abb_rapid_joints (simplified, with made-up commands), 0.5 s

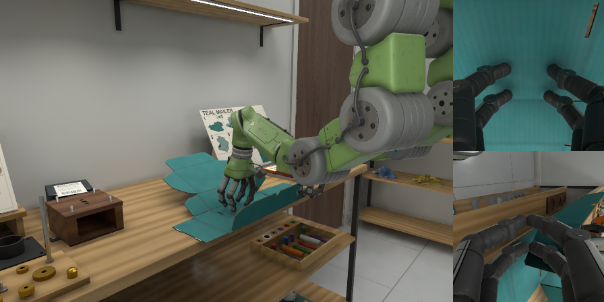R joints 27 -20 57 53 108 -148 -46, 409 -171 25, -3 79 -61, 3 61 79, 0, tips 19 -9 145, 18 5 146, -18 7 145, -18 -6 146. L joints -20 -7 51 61 38 -119 -31, 520 48 21, 16 -1 -99, 2 100 -1, 40, tips 18 28 147, 18 -28 147, -18 -28 147, -18 28 147. Torso joints 720. Base. Camera -120 741 377, 69 -70 -20, -72 -70 -1
T_ROB_R: MoveAbsJ [26.9,-19.9,56.8,53.2,108.3,-147.7,-46.0], v10, fine, tool0;
T_ROB_R: g_MoveTo 0.0;
T_ROB_R: Set_thumb [18.6,-8.7,145.4];
T_ROB_R: Set_index [18.4,4.7,145.7];
T_ROB_R: Set_middle [-18.4,7.0,145.5];
T_ROB_R: Set_ring [-18.4,-6.0,145.6];
T_ROB_L: MoveAbsJ [-20.1,-7.2,51.4,60.9,37.5,-118.7,-31.1], v10, fine, tool0;
T_ROB_L: g_MoveTo 40.0;
T_ROB_L: Set_thumb [18.4,28.1,146.6];
T_ROB_L: Set_index [18.4,-27.9,146.5];
T_ROB_L: Set_middle [-18.4,-27.9,146.8];
T_ROB_L: Set_ring [-18.4,27.7,146.6];
Set_torso [719.8];
Set_base [0.0,0.0,0.0];

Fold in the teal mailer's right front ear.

T_ROB_R: MoveAbsJ [6.6,-15.5,53.8,64.3,80.7,-131.7,-40.8], v200, fine, tool0;
T_ROB_R: Set_thumb [18.7,-7.1,144.4];
T_ROB_R: Set_index [18.4,2.2,144.6];
T_ROB_R: Set_middle [-18.4,4.1,144.2];
T_ROB_R: Set_ring [-18.4,-3.1,144.4];
T_ROB_L: MoveAbsJ [-20.1,-7.4,50.2,61.1,36.3,-117.2,-31.9], v20, fine, tool0;
T_ROB_L: g_MoveTo 43.8;
T_ROB_L: Set_thumb [19.2,29.3,147.0];
T_ROB_L: Set_index [18.4,-30.2,148.1];
T_ROB_L: Set_middle [-18.4,-28.3,146.8];
T_ROB_L: Set_ring [-18.4,28.3,146.7];
Set_base [0.0,-0.1,0.0];
